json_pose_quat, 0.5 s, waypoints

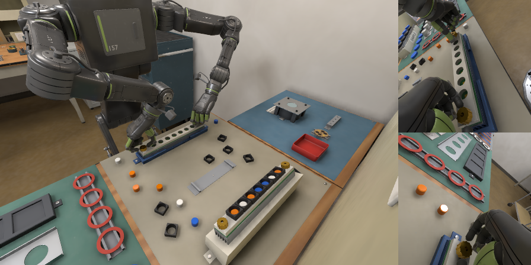R 346 -108 40, -1 0 -100, -11 -99 0, 18, tips 17 24 106, 17 70 108, 6 44 74, -10 41 66, -22 39 59. L 351 171 40, 1 -1 -100, -19 98 -1, 18, tips 17 -24 106, 17 -70 108, 6 -43 74, -10 -40 66, -22 -39 60. Base. Camera 870 -289 520, -60 52 -61, 65 76 1
{"right": {"position": [0.346, -0.108, 0.040], "rotation": [0.002, 0.999, -0.053, -0.005], "gripper": 0.018, "thumb": [0.017, 0.024, 0.106], "index": [0.017, 0.070, 0.108], "middle": [0.006, 0.044, 0.074], "ring": [-0.010, 0.041, 0.066], "little": [-0.022, 0.039, 0.059]}, "left": {"position": [0.351, 0.171, 0.040], "rotation": [0.003, -0.097, 0.995, -0.003], "gripper": 0.018, "thumb": [0.017, -0.024, 0.106], "index": [0.017, -0.070, 0.108], "middle": [0.006, -0.043, 0.074], "ring": [-0.010, -0.040, 0.066], "little": [-0.022, -0.039, 0.060]}, "base": [0.000, 0.000, 0.000]}

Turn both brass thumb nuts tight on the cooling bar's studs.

{"right": {"rotation": [0.001, 0.966, 0.260, -0.005], "gripper": 0.019, "thumb": [0.016, 0.023, 0.107], "ring": [-0.010, 0.040, 0.066]}, "left": {"position": [0.349, 0.171, 0.040], "rotation": [-0.002, -0.402, 0.916, -0.005], "middle": [0.006, -0.044, 0.074], "ring": [-0.010, -0.041, 0.065], "little": [-0.021, -0.039, 0.060]}}
